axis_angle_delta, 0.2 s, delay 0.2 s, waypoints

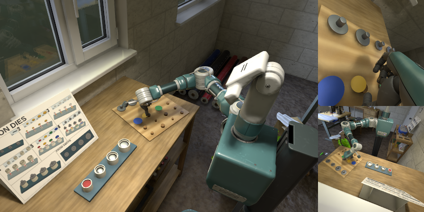R 553 -301 52, -19 -17 -97, 66 -75 0, 29, tips 16 16 107, 16 77 108, 6 43 75, -10 40 66, -21 39 59. Base. Camera 118 525 889, 30 -70 -65, -90 -44 6

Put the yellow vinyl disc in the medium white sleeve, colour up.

position: -0.1 -0.1 -0.6; rotation: -0.53 0.53 0.66 6.1; gripper: 2.9; thumb: 0.0 0.0 0.0; index: 0.0 0.0 0.0; middle: 0.0 0.0 0.0; ring: 0.0 0.0 0.0; little: 0.0 0.0 0.0
base: 0.0 0.0 0.0
